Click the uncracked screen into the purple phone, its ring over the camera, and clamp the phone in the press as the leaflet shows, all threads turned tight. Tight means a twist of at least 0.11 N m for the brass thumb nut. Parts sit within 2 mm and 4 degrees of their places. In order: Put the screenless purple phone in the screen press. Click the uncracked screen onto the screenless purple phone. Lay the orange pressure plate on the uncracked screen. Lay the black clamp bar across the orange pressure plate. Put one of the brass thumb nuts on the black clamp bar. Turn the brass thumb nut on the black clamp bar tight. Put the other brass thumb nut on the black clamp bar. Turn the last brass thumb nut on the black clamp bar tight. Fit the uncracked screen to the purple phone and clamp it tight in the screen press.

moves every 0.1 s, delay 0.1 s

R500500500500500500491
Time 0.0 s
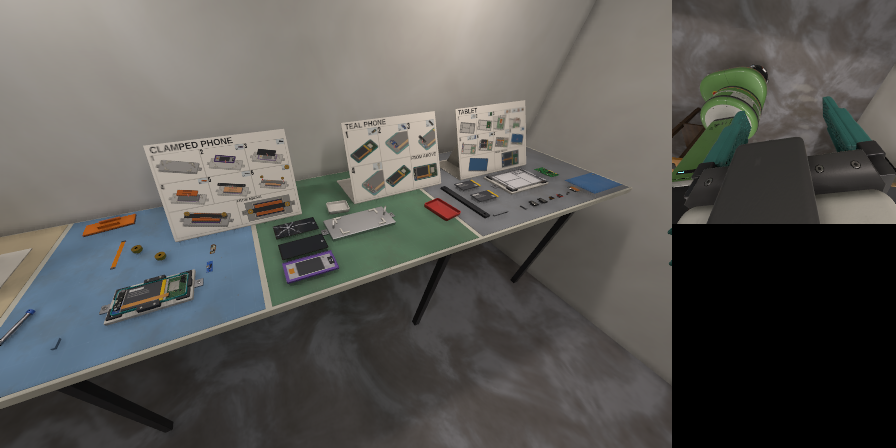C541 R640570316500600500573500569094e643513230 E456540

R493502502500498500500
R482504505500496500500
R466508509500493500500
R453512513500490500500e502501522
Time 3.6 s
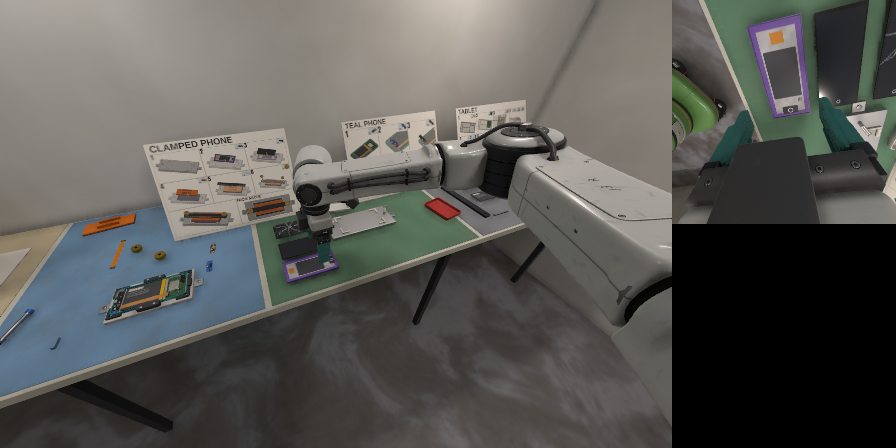C541 R487614361500600500466500594085e568540334 E456540

R496527501500499500500
R495530501
R497528501e494514498
R499521501e495509499
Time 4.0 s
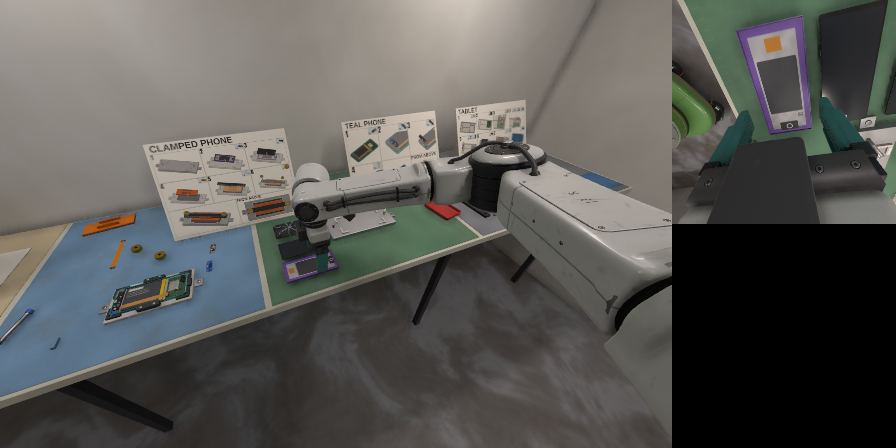C541 R486626361500600500465500594085e565546334 E456540

R501514500
R500510499
R500505500
hold
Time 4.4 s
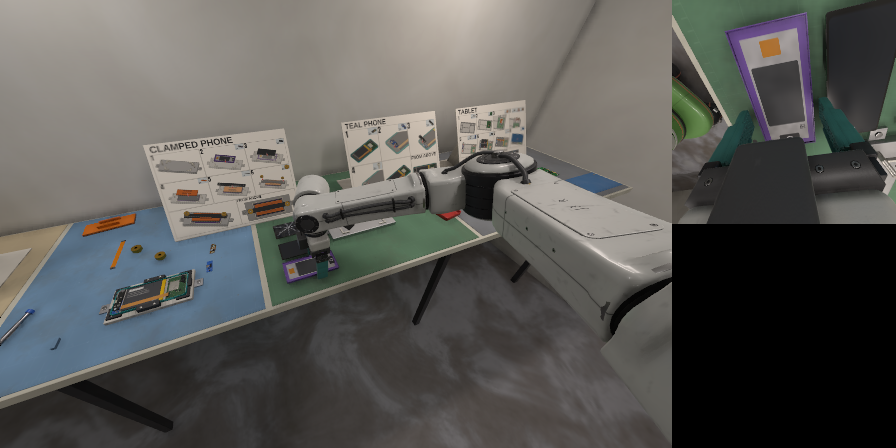C541 R486632361500600500465500594085e564550334 E456540

hold
hold
R500499500
hold
R500498500
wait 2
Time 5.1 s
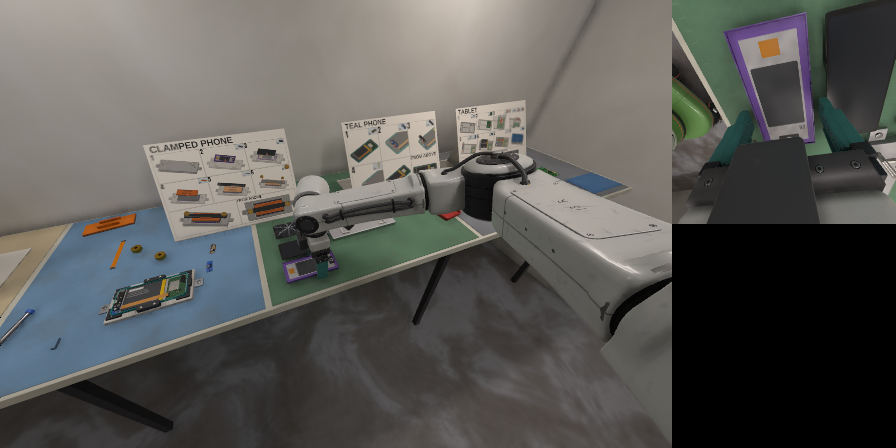C541 R486632361500600500465500594085e564550334 E456540

hold
R500500500500500500460
R500500500500500500460
R500500500500500500460
hold
R500500500500500500460
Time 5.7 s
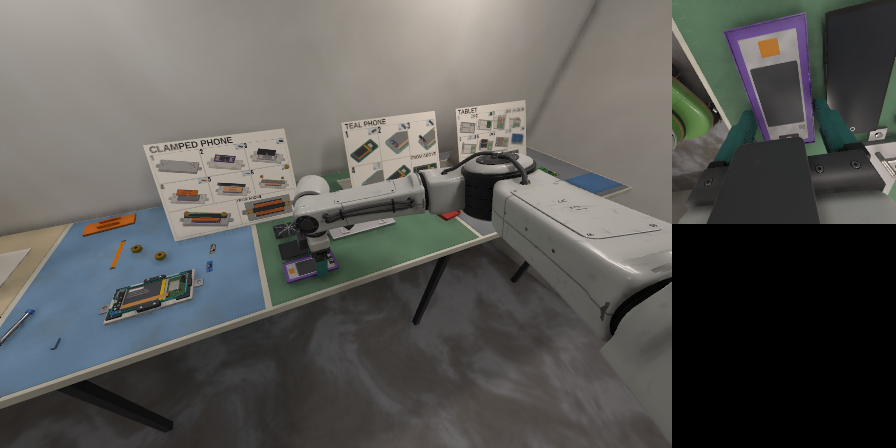C541 R486632361500600500465500594073e564550334 E456540

R500499500500500500490
R500499499500500500490
R500499499500500500490
hold
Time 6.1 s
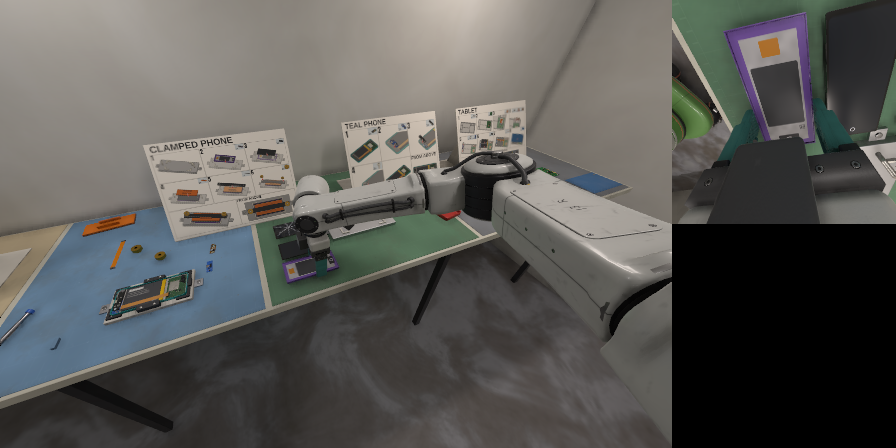C541 R486632361500600500465500594071e564550334 E456540

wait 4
R500490500
R501478500
R503462501
R509453502500499500500e513471502
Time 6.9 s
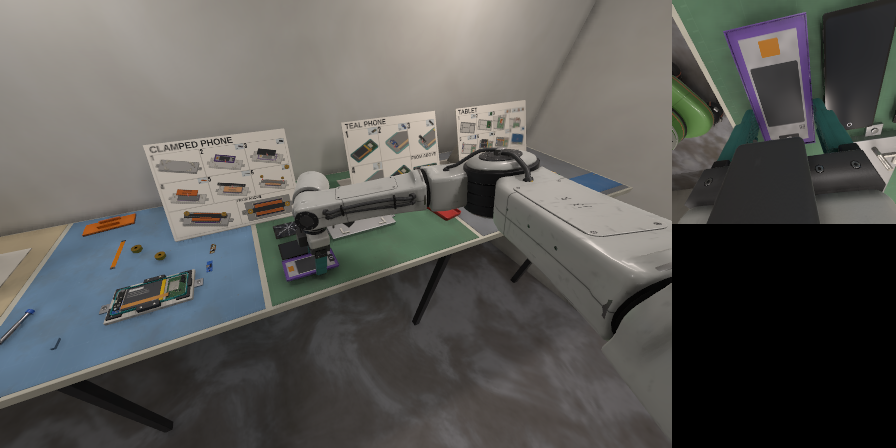C541 R486628361500600500465500594071e565548334 E456540

R527457507500497500500e526470499
R546470511500496500500e539479494
R558485514499495500500e549488488
R561494515499494500500e548493485
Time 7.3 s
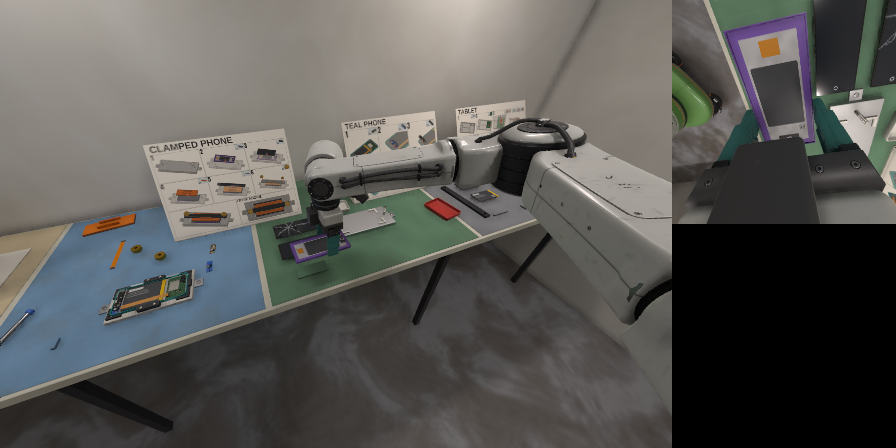C541 R499611365500600501461499592071e580536332 E456540

R561499515500494500500e545497483
R561499515500494500500e543496481
R562500514500494500500e540495480
R562500515500494500500e536497480
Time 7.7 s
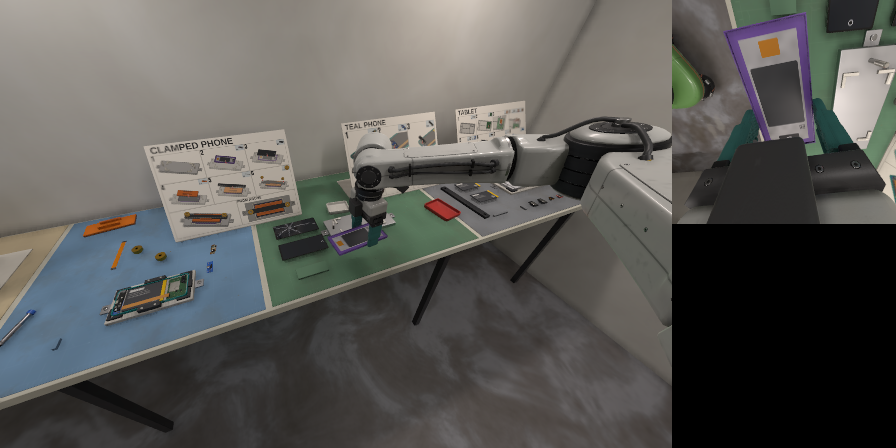C541 R522611370500600500454500589071e594536326 E456540

R562499515500494499500e532497480
R562499515500495499500e529497481
R562499515500495500500e526496481
R561499515500494500500e523498482
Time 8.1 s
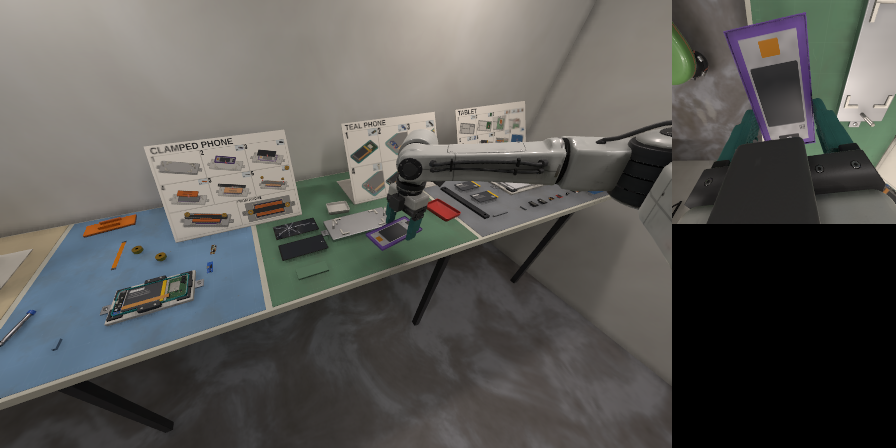C541 R548610376500600500447500585071e608534318 E456540

R561497515501494500500e521497482
R561501514500494500500e517502485
R562499515500494500500e514499487
R561500515500494500500e510500490
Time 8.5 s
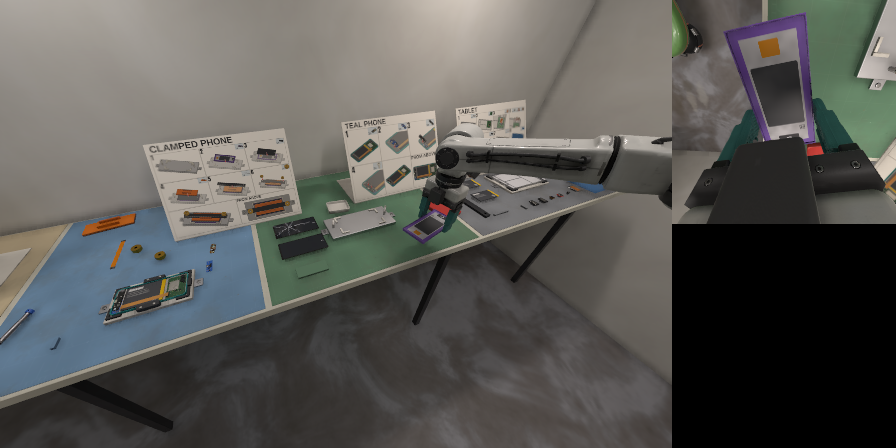C541 R573610382500600500440500580071e617533310 E456540

R560498515501495500500
R556498514501495499500
R543501510500496499500
R529499507500497500500
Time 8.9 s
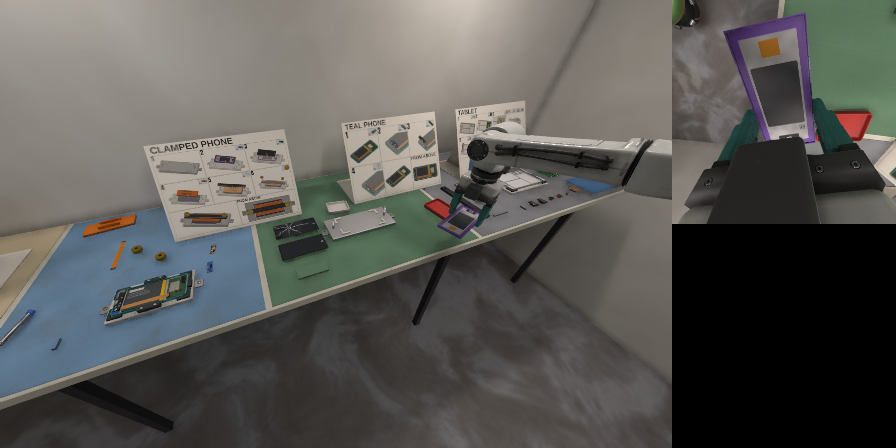C541 R601610389500600500433500574071e621535306 E456540

R514499503
R505499501
R500500500500500499500
hold
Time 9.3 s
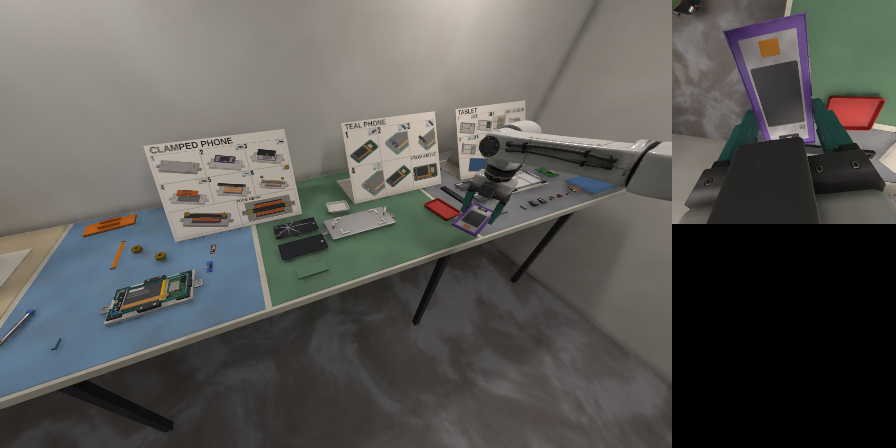C541 R606610390500600500431500573071e621536306 E456540

hold
hold
hold
B502502499
B505506497
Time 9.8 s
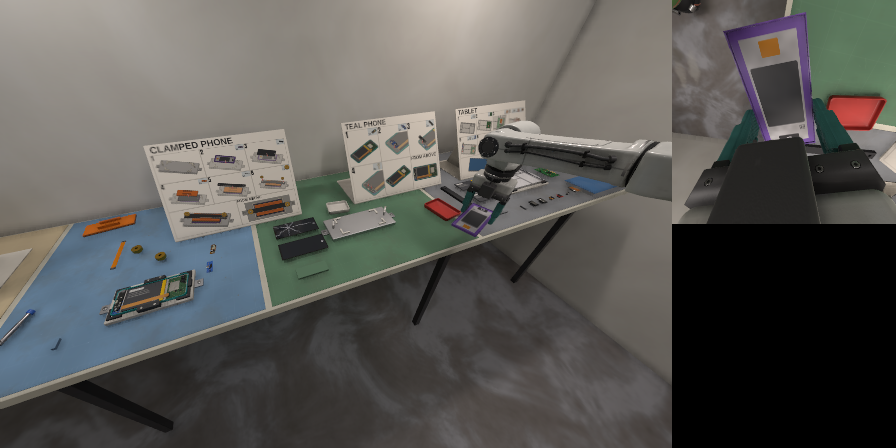C541 R606611390500600500431500573071e620536306 E456540

B509510496
B513513494
B517517492
B521521490
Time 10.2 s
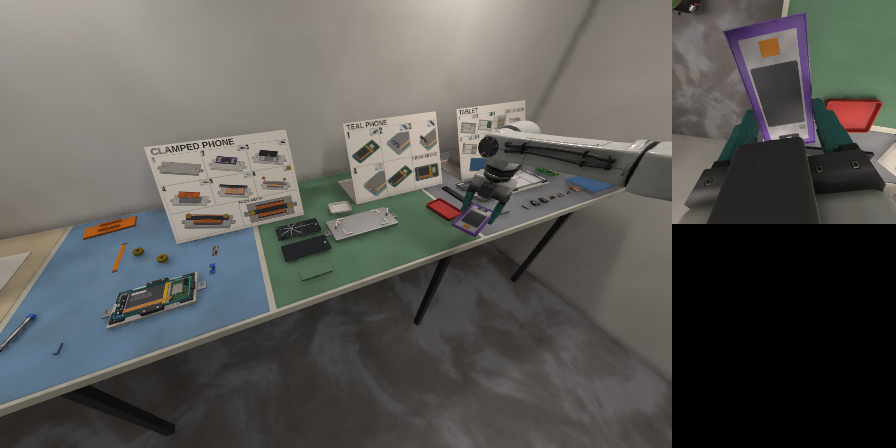C541 R606611390500600500431500573071e621536306 E456540

B524525488
R500499500 B527528487
B531531485
B534535484
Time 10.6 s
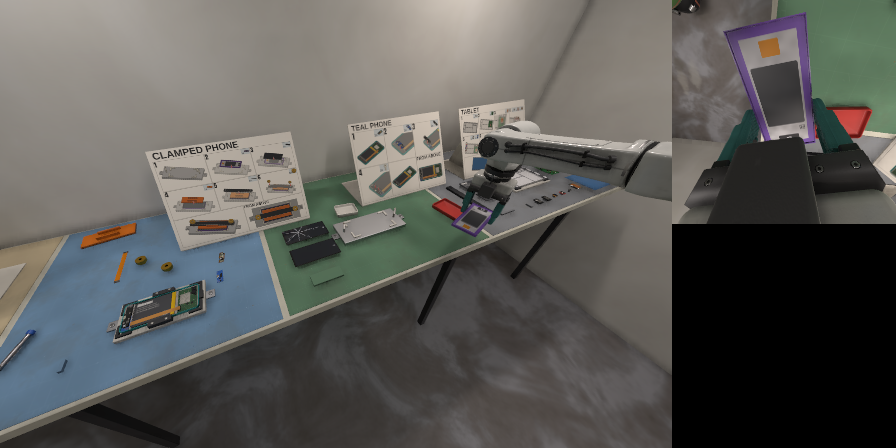C541 R606610390500600500431500573071e621536306 E456540

B536537483
B539539481
B541541480
B542543480
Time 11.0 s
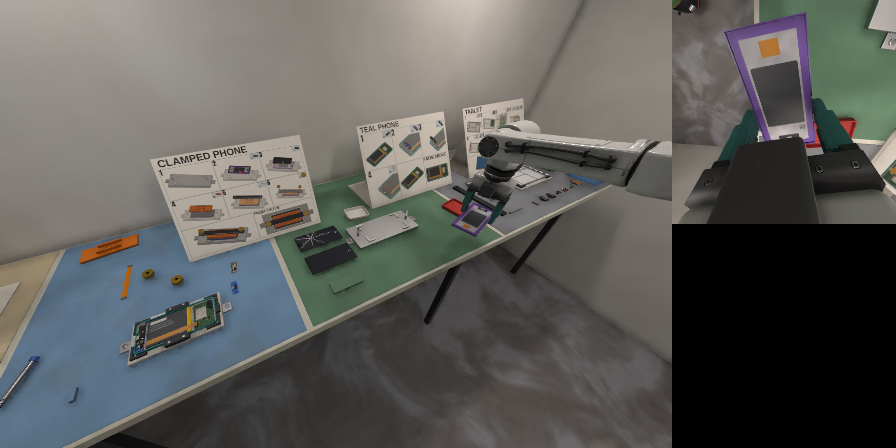C541 R606610390500600500431500573071e620536306 E456540

B544545479
B545546479
B546546479
B546546478
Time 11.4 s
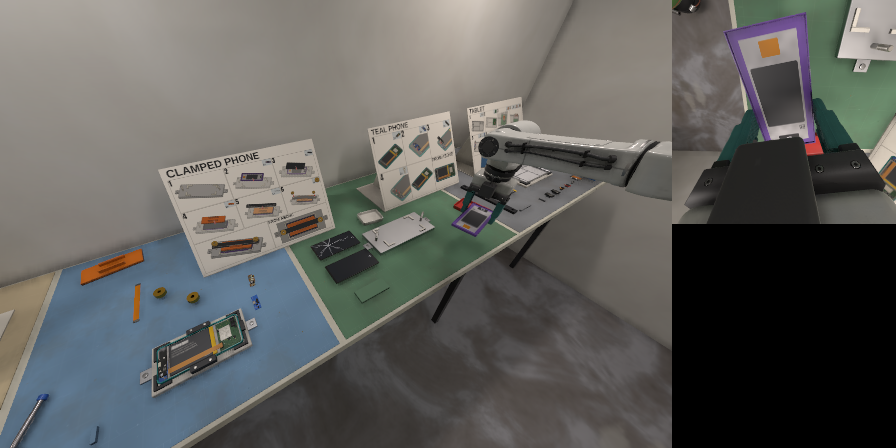C541 R606610390500600500431500573071e621536306 E456540

B546547478
B546547478
B545546478
B544544479
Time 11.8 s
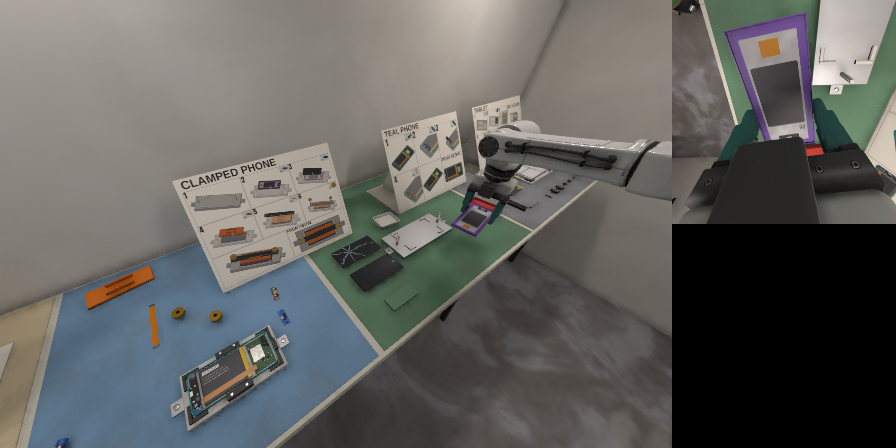C541 R606610390500600500431500573071e621536306 E456540

B543543480
B541542480
B539540481
B537537483
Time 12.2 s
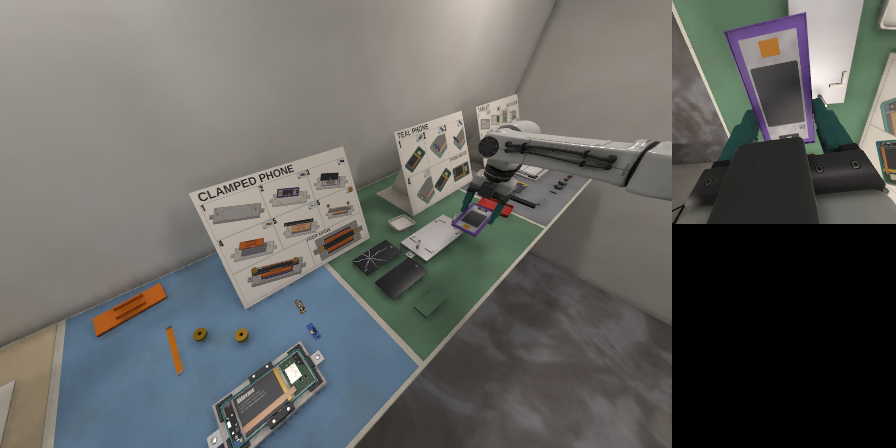C541 R606610390500600500431500573071e621536306 E456540

B534534484
B531532485
B528529487
B525525488
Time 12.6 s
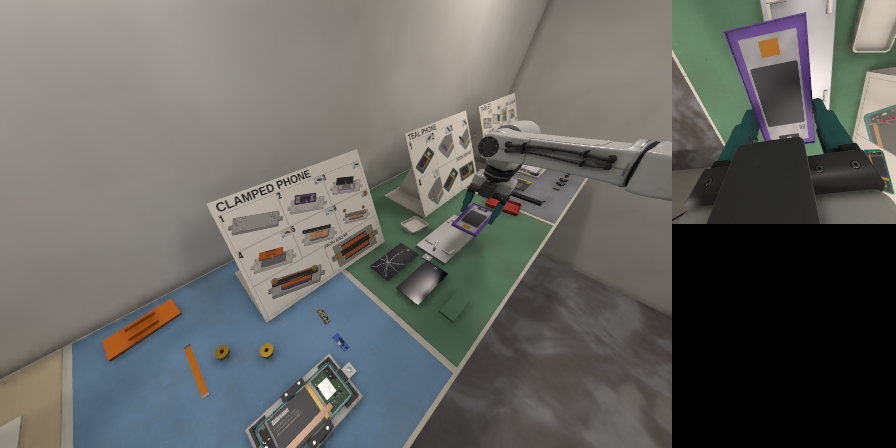C541 R606610390500600500431500573071e619536306 E456540

B521522489
B517518492
B514514494
B510510495
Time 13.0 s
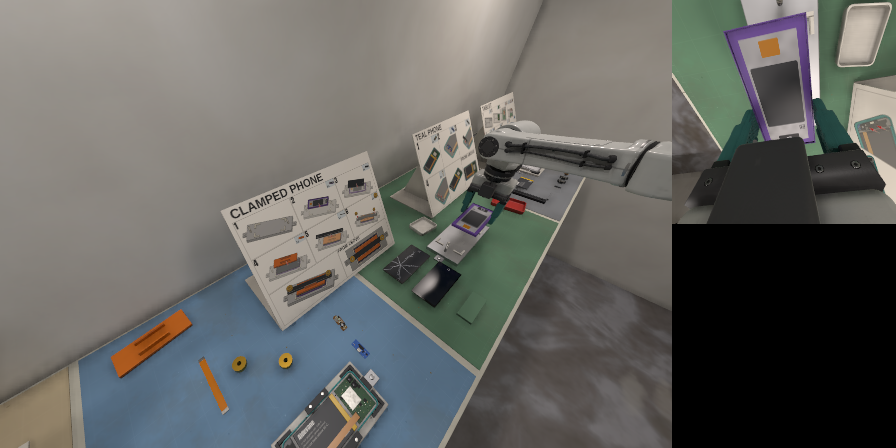C541 R606610390500600500431500573071e620536306 E456540

B506507497
hold
hold
hold
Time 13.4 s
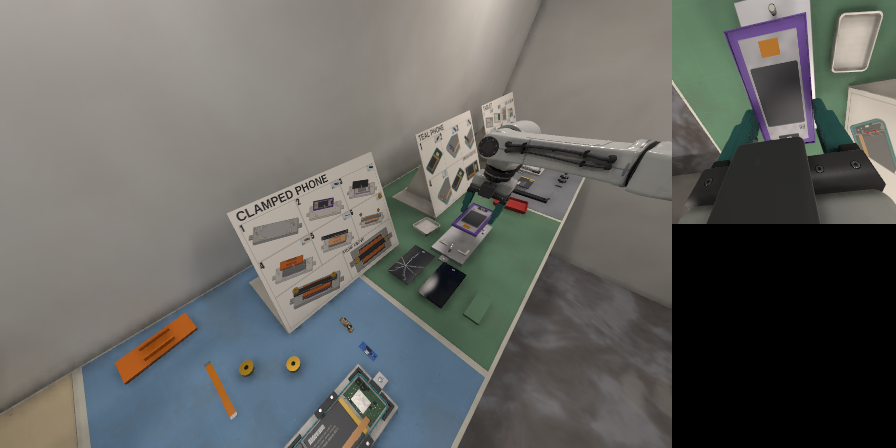C541 R606610390500600500431500573071e621536306 E456540

hold
hold
R500500500
R501506503
R502515505
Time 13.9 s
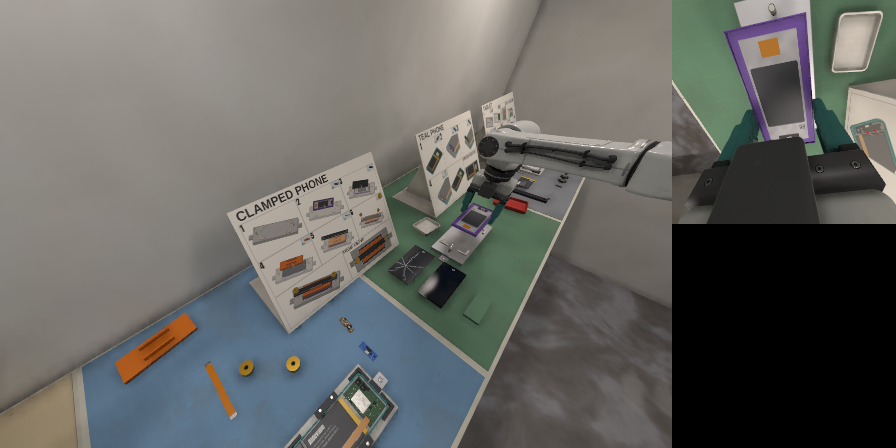C541 R606610390500600500431500573071e621536306 E456540

R502527504
R501534502
R500530501
R500520500e496509503
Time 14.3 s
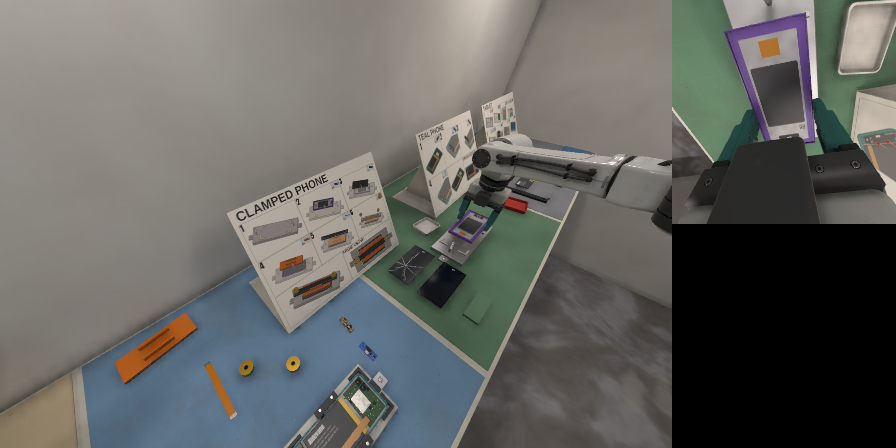C541 R607621391500600500432500573071e618542308 E456540

R500509500
hold
hold
hold
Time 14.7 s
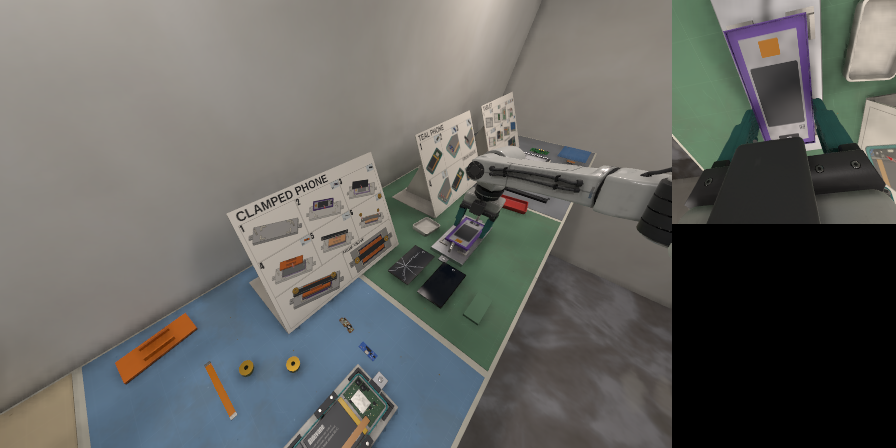C541 R607626391500600500431500573071e617545309 E456540

R500503501
R500507503
R500509503
R500507501
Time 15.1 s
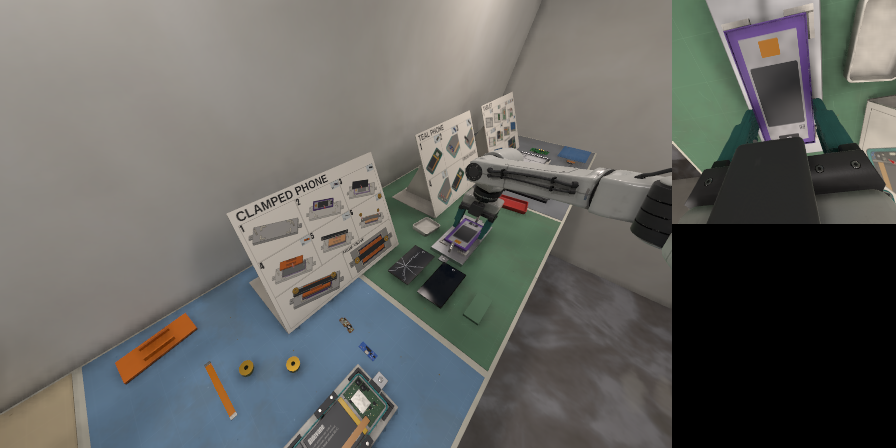C541 R607629392500600500431500573071e616547310 E456540

R500505500
R500504500
hold
hold
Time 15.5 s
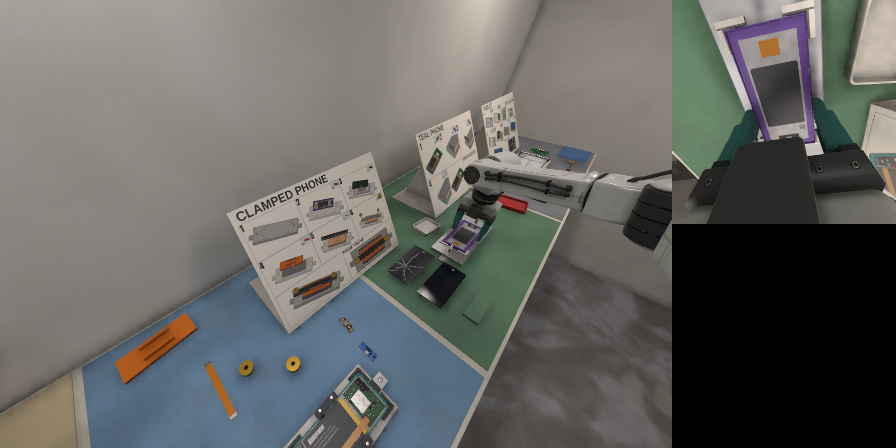C541 R607630393500600500431500573071e615548310 E456540

hold
hold
R500501499500500500510
hold
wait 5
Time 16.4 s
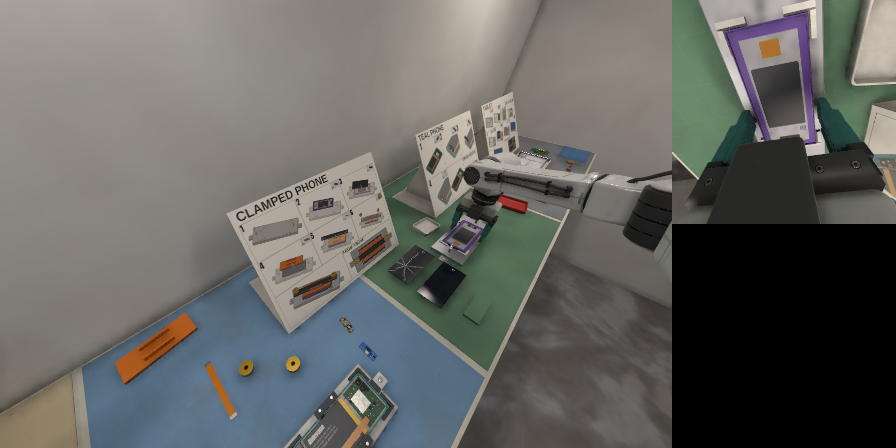C541 R607631392500600500431500573081e615548310 E456540

hold
R500489500
R499476499
R496462494e512476493
R490456486e517471487
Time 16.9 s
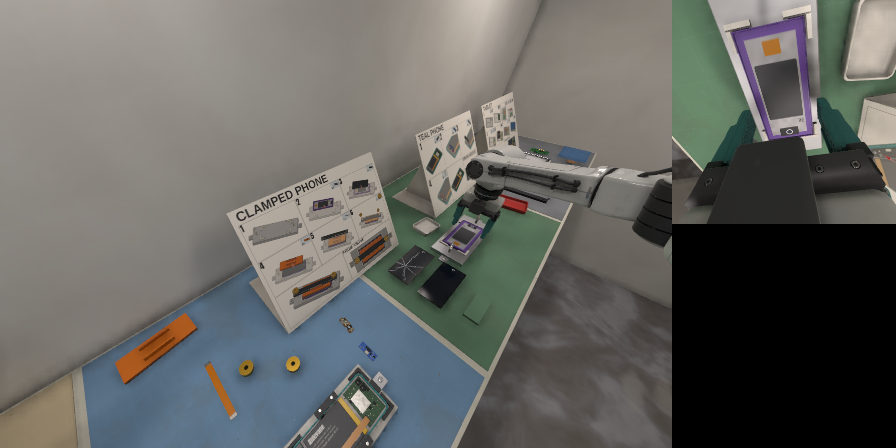C541 R606624392500600500431500573081e616546309 E456540

R481462473e522474480
R472476460e524480474
R467488453
R466495452
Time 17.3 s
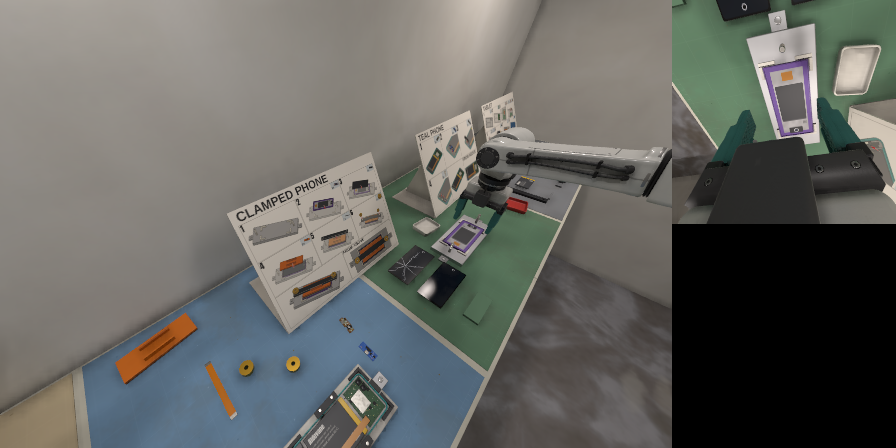C541 R597612380500600500431500573081e625536301 E456540

R465500451e515498479
R465501451e513496482
R467504453
R470508457
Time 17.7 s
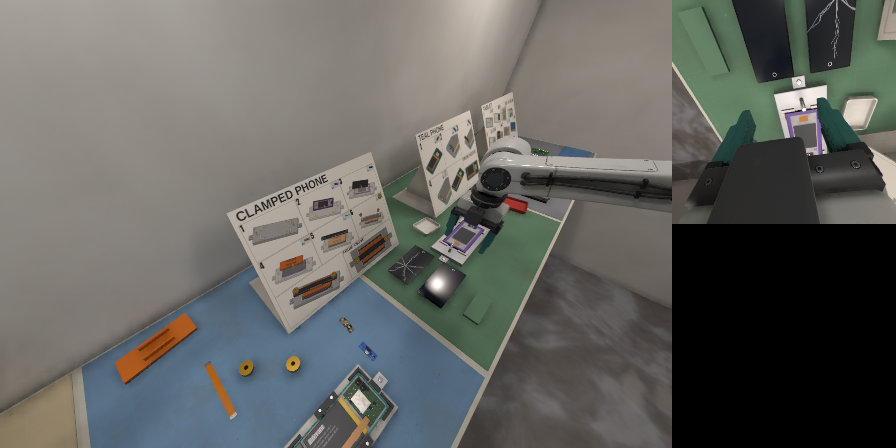C541 R582610357500600500431500573081e633532291 E456540

R480512471
R489516486
R496511496
R499504499
